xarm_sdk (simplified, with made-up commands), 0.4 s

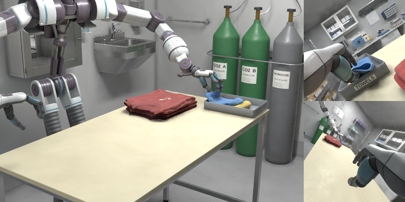R 576 -609 183, 18 46 -87, 30 81 50, 60, tips 21 18 153, 30 98 155, 6 98 155. L 694 546 85, 61 0 -79, -79 0 -61, 26, tips 22 -35 153, 30 -81 155, 6 -81 154. Base. Camera 2035 -1505 764, -64 71 -29, 74 67 0
right.set_servo_cartesian([576.5, -608.6, 183.5, 150.2, 0.2, 159.7])
right.set_gripper_position(428)
right.move_thumb(21.0, 17.7, 153.3)
right.move_index(30.1, 97.8, 154.5)
right.move_middle(5.7, 98.1, 154.6)
left.set_servo_cartesian([693.9, 545.5, 85.2, -142.1, -0.1, -89.8])
left.set_gripper_position(185)
left.move_thumb(21.5, -34.7, 153.2)
left.move_index(29.6, -81.1, 154.9)
left.move_middle(5.8, -80.9, 153.9)
base.move(0.0, 0.0, 0.0)

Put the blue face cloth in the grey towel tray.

right.set_servo_cartesian([576.5, -608.6, 183.3, 150.2, 0.2, 159.7])
right.set_gripper_position(429)
right.move_thumb(21.2, 18.1, 153.3)
right.move_index(30.0, 98.0, 154.5)
right.move_middle(5.8, 97.5, 154.5)
left.set_servo_cartesian([698.4, 546.2, 81.8, -151.4, 0.1, -88.3])
left.set_gripper_position(189)
left.move_thumb(21.7, -34.2, 153.4)
left.move_index(29.6, -81.3, 155.0)
left.move_middle(5.7, -80.6, 153.8)
